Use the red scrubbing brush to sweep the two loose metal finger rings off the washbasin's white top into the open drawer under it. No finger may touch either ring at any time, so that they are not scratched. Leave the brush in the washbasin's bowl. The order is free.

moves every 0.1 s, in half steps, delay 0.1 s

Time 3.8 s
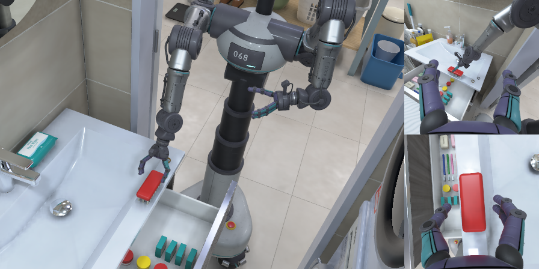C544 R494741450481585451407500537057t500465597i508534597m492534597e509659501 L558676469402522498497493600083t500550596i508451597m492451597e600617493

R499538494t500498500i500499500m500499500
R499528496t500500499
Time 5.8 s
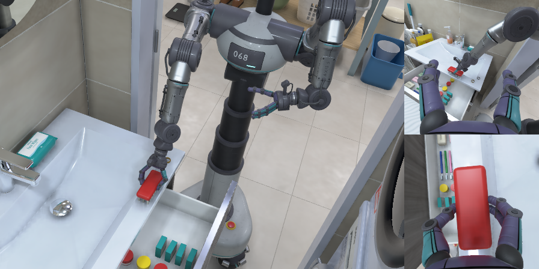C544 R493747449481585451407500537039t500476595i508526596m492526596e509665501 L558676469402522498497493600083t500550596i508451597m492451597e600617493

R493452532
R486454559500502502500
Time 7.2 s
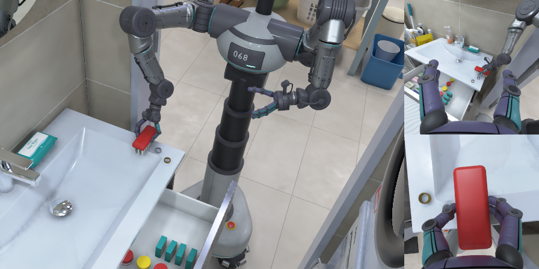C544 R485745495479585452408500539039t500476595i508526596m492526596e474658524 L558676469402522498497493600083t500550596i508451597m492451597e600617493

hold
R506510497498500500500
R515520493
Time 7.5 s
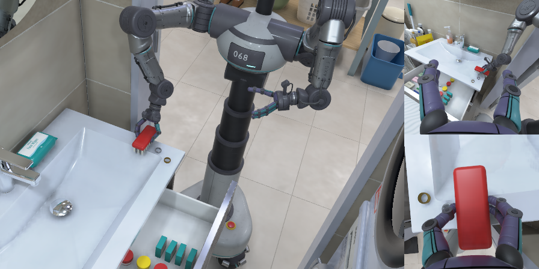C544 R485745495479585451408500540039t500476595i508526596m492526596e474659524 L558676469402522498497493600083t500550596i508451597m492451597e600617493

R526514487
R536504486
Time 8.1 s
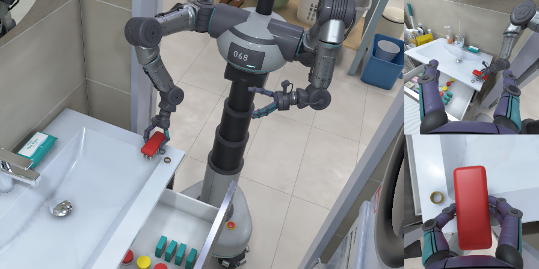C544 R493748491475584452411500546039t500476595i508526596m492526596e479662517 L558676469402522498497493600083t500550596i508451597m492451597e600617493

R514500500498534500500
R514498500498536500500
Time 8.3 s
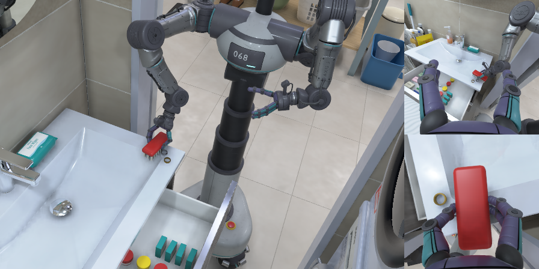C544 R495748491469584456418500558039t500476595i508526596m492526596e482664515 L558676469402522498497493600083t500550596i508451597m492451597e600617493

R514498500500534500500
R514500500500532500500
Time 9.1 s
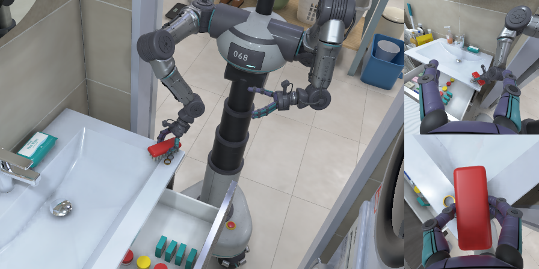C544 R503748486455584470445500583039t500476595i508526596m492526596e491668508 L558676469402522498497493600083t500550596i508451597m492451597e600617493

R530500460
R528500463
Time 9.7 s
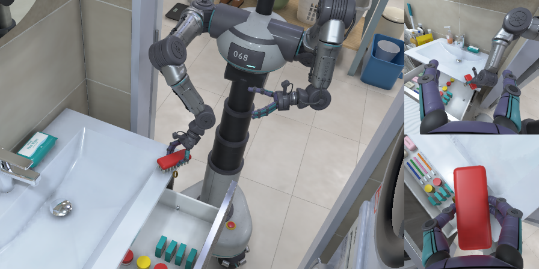C544 R511748475455584470445500583039t500476595i508526596m492526596e498670504 L558676469402522498497493600083t500550596i508451597m492451597e600617493

hold
hold
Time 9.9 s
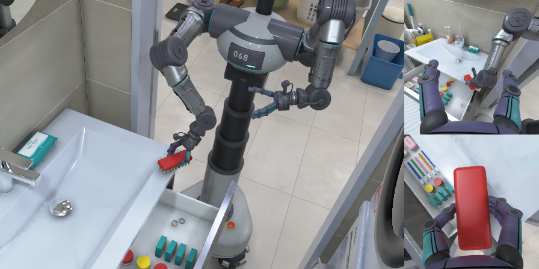C544 R511748475455584470445500583039t500476595i508526596m492526596e498670504 L558676469402522498497493600083t500550596i508451597m492451597e600617493

hold
R484480489500494500500
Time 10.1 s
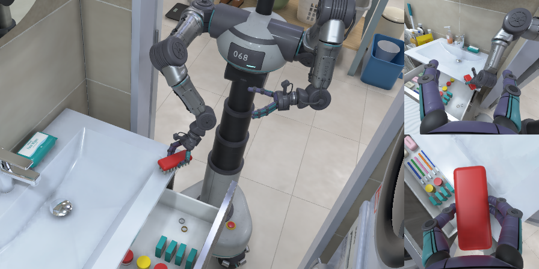C544 R511748475455584470445500583039t500476595i508526596m492526596e498670504 L558676469402522498497493600083t500550596i508451597m492451597e600617493

R463462476498490502500
R445458465498484502500
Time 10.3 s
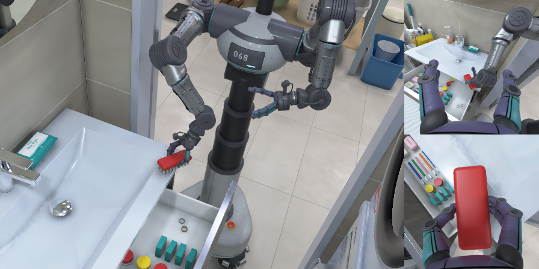C544 R508745473456584469442500582039t500476595i508526596m492526596e495666506 L558676469402522498497493600083t500550596i508451597m492451597e600617493

R431458455500480500500
R424460448500478500500
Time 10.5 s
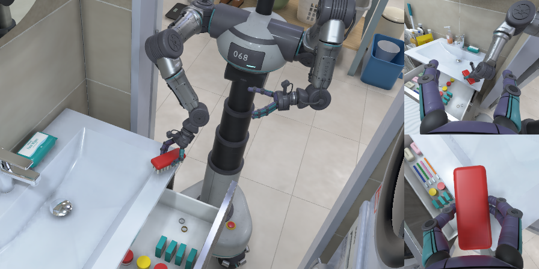C544 R501741469457584466437500578039t500476595i508526596m492526596e491662508 L558676469402522498497493600083t500550596i508451597m492451597e600617493

R422462447500476500500
R422464447500476500500t500534483i500469488m500469488
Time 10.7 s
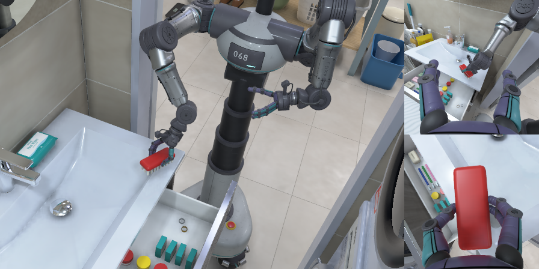C544 R493737463461584462430500572038t500476595i508526596m492526596e487659511 L558676469402522498497493600083t500550596i508451597m492451597e600617493

R424464446500478500500
R422468449500478500500
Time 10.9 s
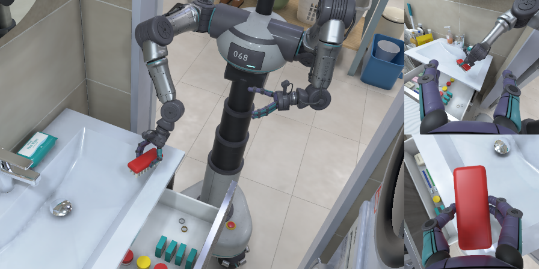C544 R484733457464584459424500565039t500476595i508526596m492526596e485658512 L558676469402522498497493600083t500550596i508451597m492451597e600617493

R424470448500476500500
R426474448500478502500
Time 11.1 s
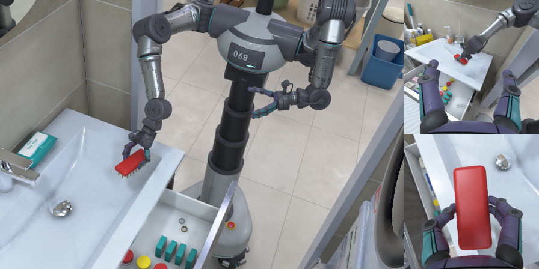C544 R475729451468584456419500559039t500476595i508526596m492526596e484659513 L558676469402522498497493600083t500550596i508451597m492451597e600617493

R430478449500478502500
R442484457500480500500
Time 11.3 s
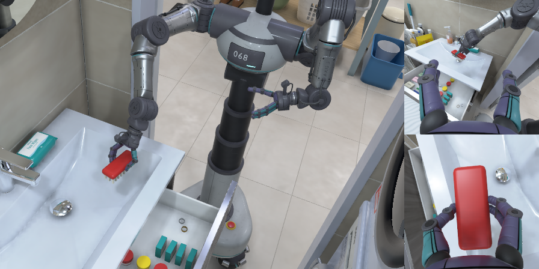C544 R467727445471584453415500552039t500476595i508526596m492526596e484664513 L558676469402522498497493600083t500550596i508451597m492451597e600617493

R454488471498486500500
R475494486498492500500
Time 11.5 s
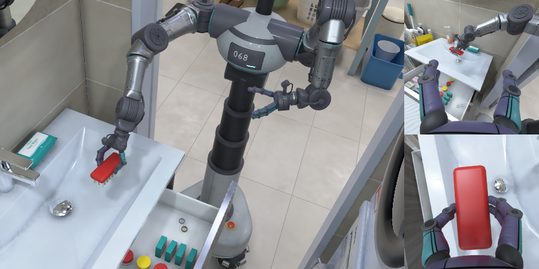C544 R461725441475584452411500547039t500476595i508526596m492526596e485670512 L558676469402522498497493600083t500550596i508451597m492451597e600617493

hold
hold
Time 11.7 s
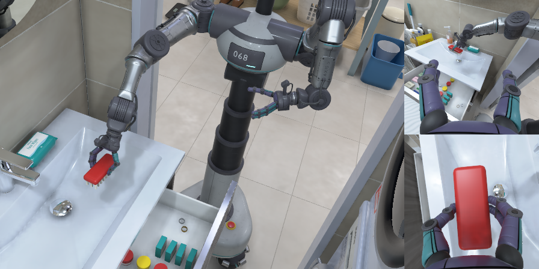C544 R459725440476583451410500545039t500476595i508526596m492526596e485671512 L558676469402522498497493600083t500550596i508451597m492451597e600617493

R500498500
hold
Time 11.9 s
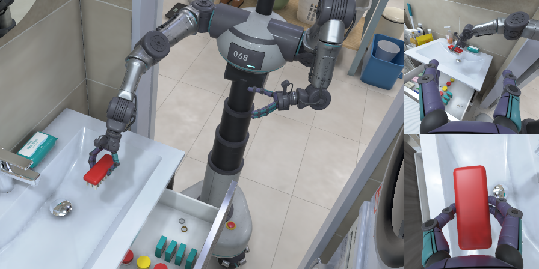C544 R459725440476583450410500544039t500476595i508526596m492526596e486671512 L558676469402522498497493600083t500550596i508451597m492451597e600617493

hold
R500504500e502506500 L500504502e500506500
R500516500e502518500 L500516502e500516500
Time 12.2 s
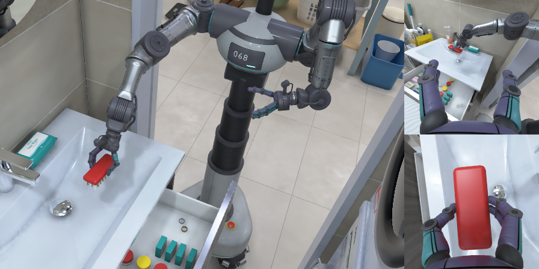C544 R459725440476583450410500544039t500476595i508526596m492526596e486672512 L558677469402522498497493600083t500550596i508451597m492451597e600617493

R500528502e500530500 L500528500e500530500
R500538502e502538500 L500538500e500538500
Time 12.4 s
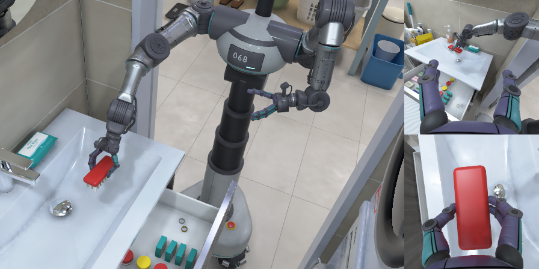C544 R459729440476583450410500544039t500476595i508526596m492526596e486675512 L558680469402522498497493600083t500550596i508451597m492451597e600620493

R500546500e504546497 L500546500e499544494
R500548500e506550497 L500548500e501546492
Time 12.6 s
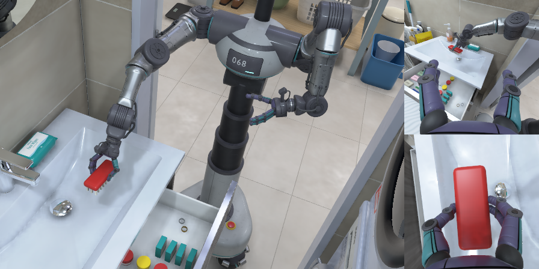C544 R459734440476583450410500544039t500476595i508526596m492526596e486680511 L558685469402522498497493600083t500550596i508451597m492451597e599625493

R500542500e502544500 L502544500e501542496
R500538500e500540500 L502540502e500540500
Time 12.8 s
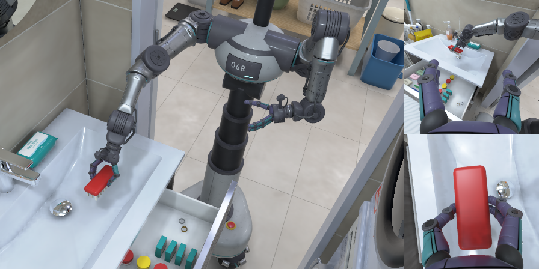C544 R459739440476583450410500544039t500476595i508526596m492526596e486685511 L558690469402522498497493600083t500550596i508451597m492451597e600630492

R500538502e500540500 L500538502e498540502
R500540502e502540500 L500540500e500540500
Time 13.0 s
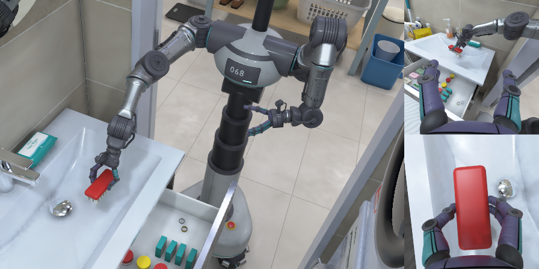C544 R459743440476583450410500544039t500476595i508526596m492526596e486690511 L558695469402522498497493600083t500550596i508451597m492451597e599635492

R500536500e502538500 L500538500e500538502
R502536500e500540500 L500538502e500538502
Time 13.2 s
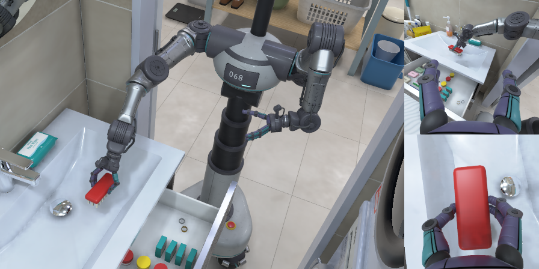C544 R459748440476583450410500544039t500476595i508526596m492526596e486694511 L558699469402522498497493600083t500550596i508451597m492451597e600639492

R502538500e502540500 L500540502e500540500
R500540502e502540500 L500540500e500540500
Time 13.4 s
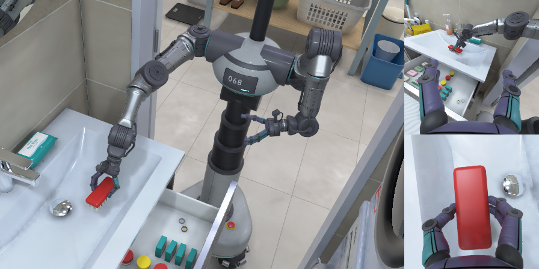C544 R459752440476583450410500544039t500476595i508526596m492526596e486698511 L558704469402522498497493600083t500550596i508451597m492451597e599644492

R500538500e500540500 L500538500e500540502
R500538500e500542500 L500538500e500540502
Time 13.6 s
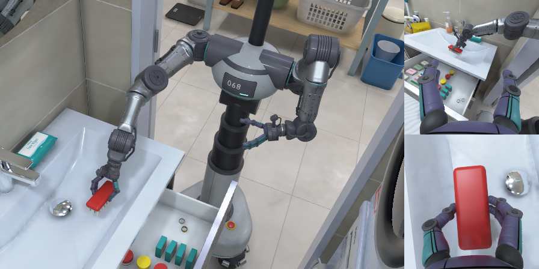C544 R459757440475583450410500544039t500476595i508526596m492526596e486703511 L558708469402522498497493600083t500550596i508451597m492451597e600648492

R500538502e500540500 L500538502e500540502
R500538502e500540500 L500538502e500540500
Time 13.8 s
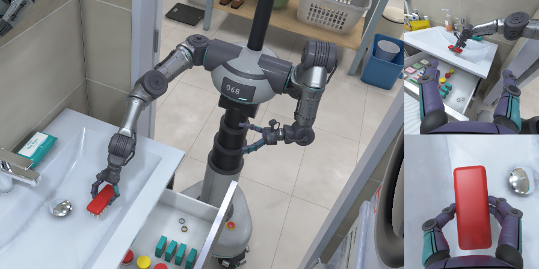C544 R459761440476583451410500544039t500476595i508526596m492526596e486707511 L558713469402522498497493600083t500550596i508451597m492451597e600652492

R500538500e502540500 L500538500e500538500
R500534500e500536500 L500534500e501536504
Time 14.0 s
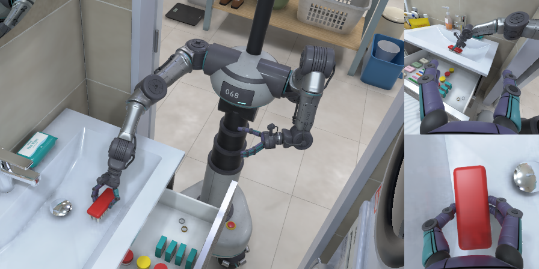C544 R459764440476583451410500544039t500476595i508526596m492526596e486710511 L558716469402522498497493600083t500550596i508451597m492451597e600655492

R500524500e496528501 L500526500e500532512
R500514502e496516501 L500514500e500520510
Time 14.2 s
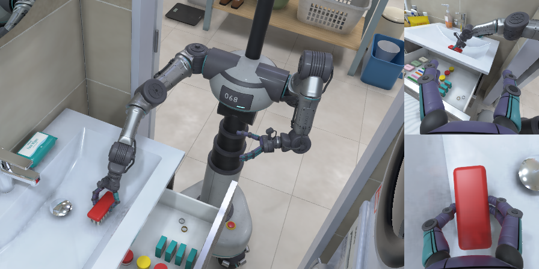C544 R459769440476583450410500544039t500476595i508526596m492526596e486715511 L558720469402522498497493600083t500550596i508451597m492451597e600660493

R500504502
hold
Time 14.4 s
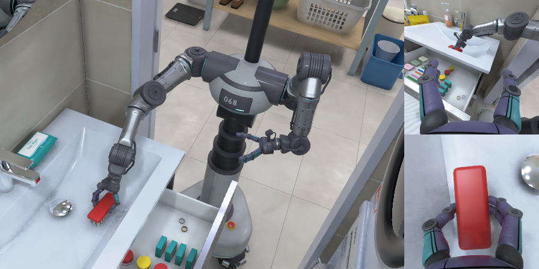C544 R459769440476583450410500544039t500476595i508526596m492526596e486715512 L558721469402522498497493600083t500550596i508451597m492451597e600661494

hold
hold
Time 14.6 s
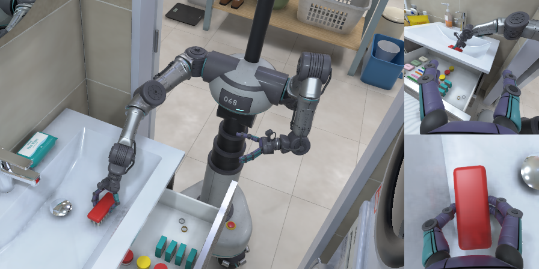C544 R459769440476583450410500544039t500476595i508526596m492526596e486715512 L558721469402522498497493600083t500550596i508451597m492451597e600661494

hold
R500502500
R500506500
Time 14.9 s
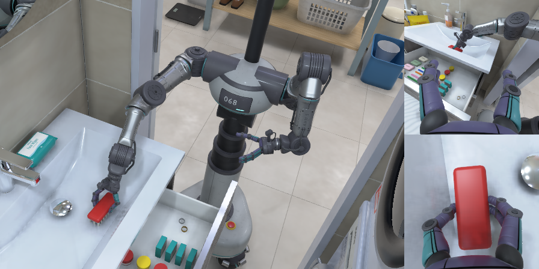C544 R459769440476583450410500544039t500476595i508526596m492526596e486716512 L558721469402522498497493600083t500550596i508451597m492451597e600661494

R500510500
R500512502
